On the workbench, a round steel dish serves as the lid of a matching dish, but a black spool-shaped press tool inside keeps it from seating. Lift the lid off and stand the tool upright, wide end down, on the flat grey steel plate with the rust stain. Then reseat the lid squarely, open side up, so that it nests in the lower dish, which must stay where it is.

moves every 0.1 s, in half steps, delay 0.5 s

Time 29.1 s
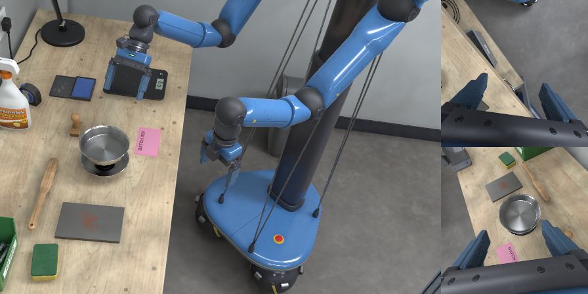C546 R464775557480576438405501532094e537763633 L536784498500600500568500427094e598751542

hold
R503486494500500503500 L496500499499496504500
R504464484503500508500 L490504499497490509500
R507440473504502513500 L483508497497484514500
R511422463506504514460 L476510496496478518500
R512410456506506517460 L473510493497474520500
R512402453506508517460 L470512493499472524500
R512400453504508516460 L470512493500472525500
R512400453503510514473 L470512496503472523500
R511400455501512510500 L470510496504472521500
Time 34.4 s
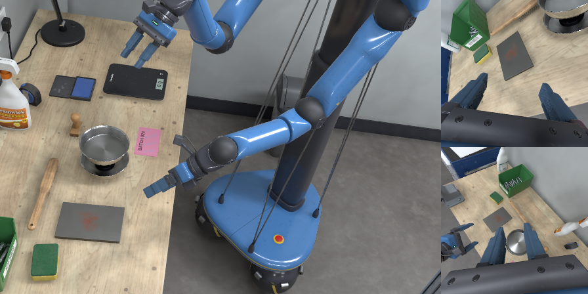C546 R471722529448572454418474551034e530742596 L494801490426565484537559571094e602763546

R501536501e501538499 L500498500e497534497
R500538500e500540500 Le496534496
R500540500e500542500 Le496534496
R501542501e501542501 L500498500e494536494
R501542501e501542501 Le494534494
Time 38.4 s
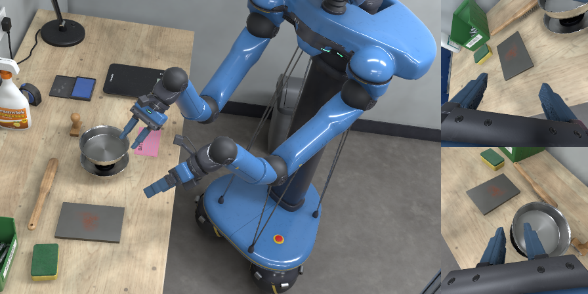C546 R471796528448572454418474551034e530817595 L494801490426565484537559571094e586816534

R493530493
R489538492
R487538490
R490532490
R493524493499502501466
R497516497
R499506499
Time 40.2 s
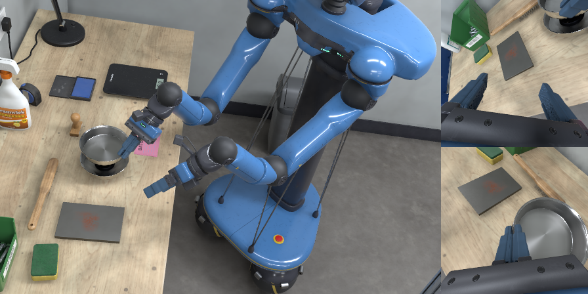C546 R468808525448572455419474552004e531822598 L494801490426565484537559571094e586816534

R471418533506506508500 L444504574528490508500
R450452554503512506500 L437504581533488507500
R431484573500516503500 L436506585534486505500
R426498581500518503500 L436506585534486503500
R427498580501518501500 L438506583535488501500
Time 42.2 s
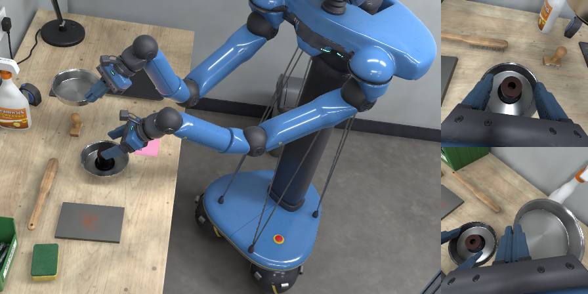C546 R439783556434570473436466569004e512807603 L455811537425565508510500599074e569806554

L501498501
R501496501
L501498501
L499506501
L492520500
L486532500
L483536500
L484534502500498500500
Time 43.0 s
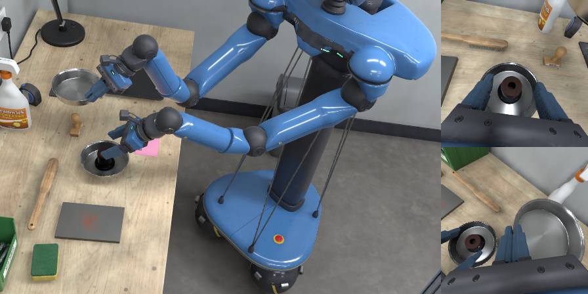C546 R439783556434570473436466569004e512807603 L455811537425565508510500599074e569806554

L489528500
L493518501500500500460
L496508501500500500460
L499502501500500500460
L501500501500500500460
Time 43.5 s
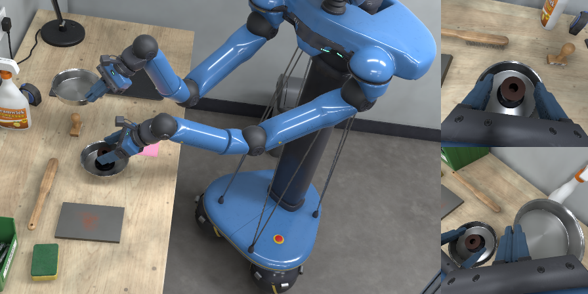C546 R439783556434570473436466569004e512807603 L452818537425566508510500599074e569806554

L503498500500500500460
L501498501500500500460
L501498501500500500490
L501498501500500500490
L501498501500500500490
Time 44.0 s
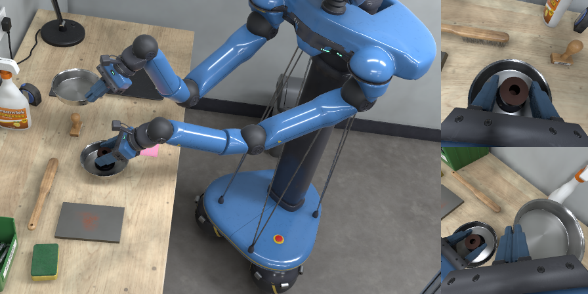C546 R439783556434570473436466569004e512807603 L450822537425566508510500600048e568805554

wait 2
L501476501
L501454499
L503430489500498503500
R506496497 L507422473500494503500
R520496483501496501500 L512444442500488500500
R535496464501492501500 L516476409500480500500
R553496443501486501500 L519496395500478500500
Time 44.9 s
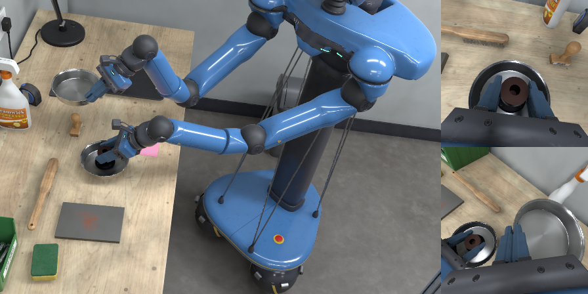C546 R439783556434570473436466569004e512807603 L450819537425566508510500600045e568805554

R569496427500484500500 L519498392500478500500
R576496423500482500500 L519498395499478501500
R577496422500480500500 L519498398499476501500
R577506422500480500500 L520500399500476500500
R570522429500482500500 L520504402500478500500
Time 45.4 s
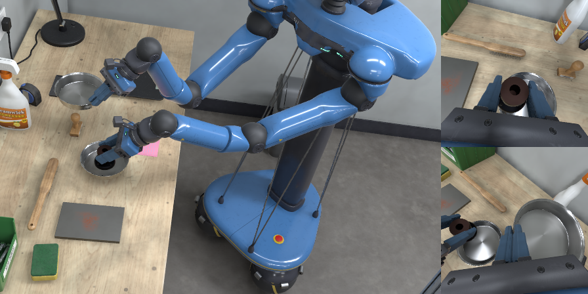C546 R444783551436570470433466566004e514807601 L453807522424565499498500600045e567798549

R545556454 L515524425500484500500
R518586481500496500500 L510544450499490501500
R504596499 L505546477
R499584504 L501534499499498499500
R501562504 L501514504
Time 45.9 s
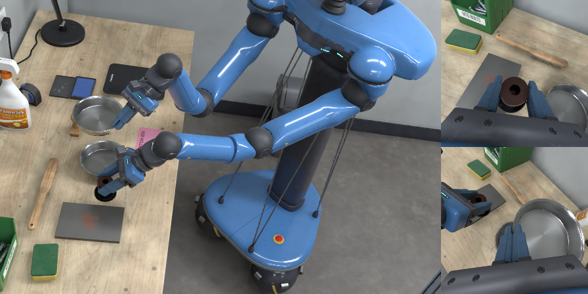C546 R464784529443571459422467553004e524807592 L457808493426565483477499597045e569792539

R503540503
R504516501
L501496501
hold
R500498503
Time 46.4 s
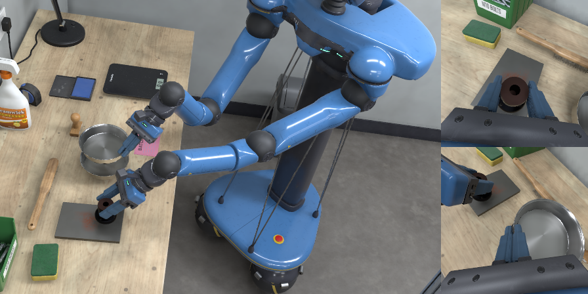C546 R468807525445572457420468550004e532820596 L459818483428566478471500596045e570791535

R500498503500500503500 L501498501
L501504501
L503512500
L501514501
L501512501500500503500
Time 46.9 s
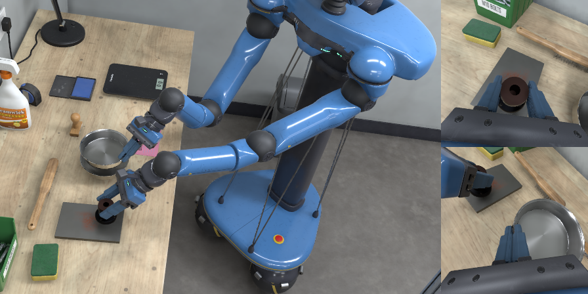C546 R468811524445572457420468550004e533823598 L459818483428566478470500596045e570791535

L501508501
L503506500500500500540
L501502501500500500540
L503500503500500500540
L501500501500500500540
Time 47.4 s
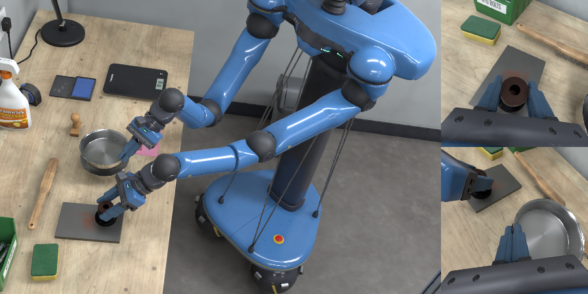C546 R468811525444571457420468550004e533823599 L459821483428566478471500596045e571792535

L501500501500500500540
R501496501 L501500501500500500538
hold
hold
hold
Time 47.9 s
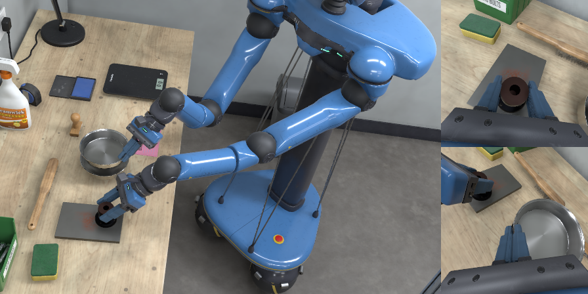C546 R468811525444571457420468550004e533823599 L459822483427565478471500596049e571793535

hold
hold
hold
R501510501 L509480503
R501524501 L520460505
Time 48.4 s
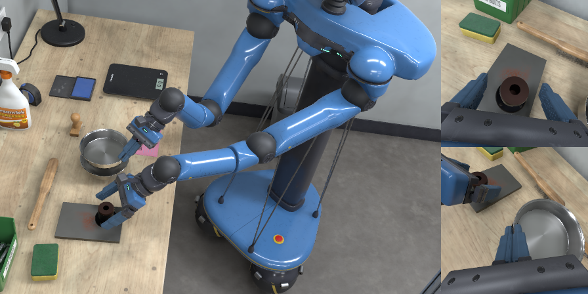C546 R468811525444571457420468550004e533823599 L459823483427565478471500596094e571793535

R501530501 L530444510
R501528501 L537436514
R501526501 L541436515
R501522501 L541446515
R501516501 L533462512
R503508500500500500530 L523474508
L513488504
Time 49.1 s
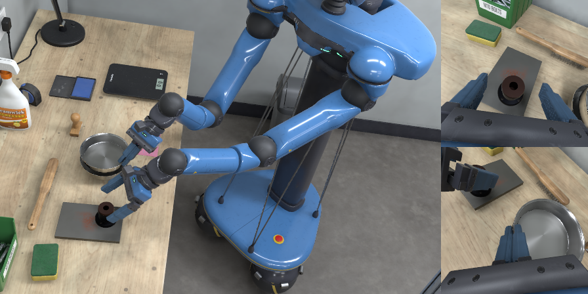C546 R468816525444571457420468550004e535826600 L464814485427565478471500596094e573798536

R501502499
hold
hold
R501500501
hold
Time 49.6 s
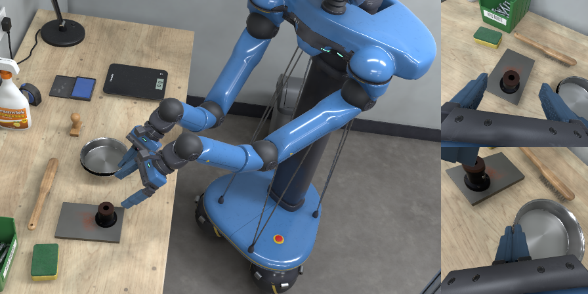C546 R468821525444571457420468551004e536828602 L472802488427565478471500596094e575803536

L500498500
hold
hold
hold
R507480504
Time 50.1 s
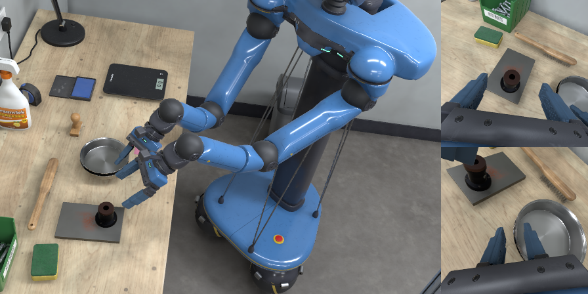C546 R468821525444571457420468550034e536828602 L472802488427565478471500596094e575804536

R513460510500500500540
R521442518500500500540 L501498501
R527434524500500500540
R530438527500500500540
R529446528500500500540
R523460525500500500540
R517474517500500500534
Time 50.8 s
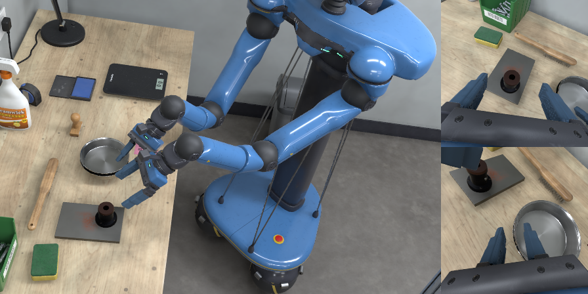C546 R470817526444571457420468550034e536827601 L472802488427565478471500596094e575803536

R509488508
R503496503
hold
hold
hold
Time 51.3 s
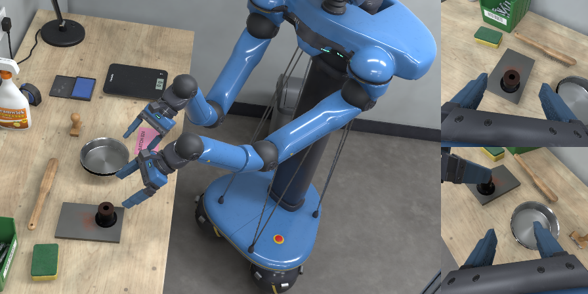C546 R477802533444571457420468550074e535825599 L472802488427565478471500596094e575803536

hold
hold
hold
hold
hold
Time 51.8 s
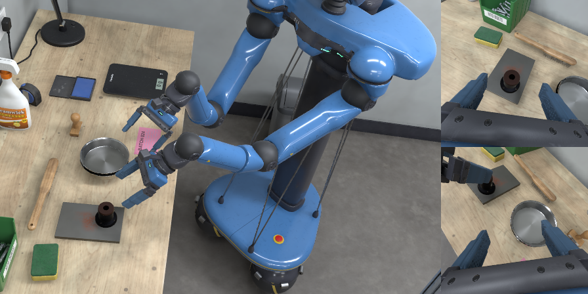C546 R478801534444571457420468550094e535824598 L472802488427565478471500596094e575803536

hold
hold
hold
hold
hold
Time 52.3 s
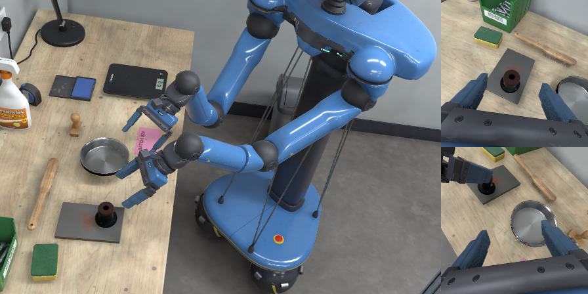C546 R478801534444571457420468550094e535824598 L472802488427565478471500596094e575803536

done
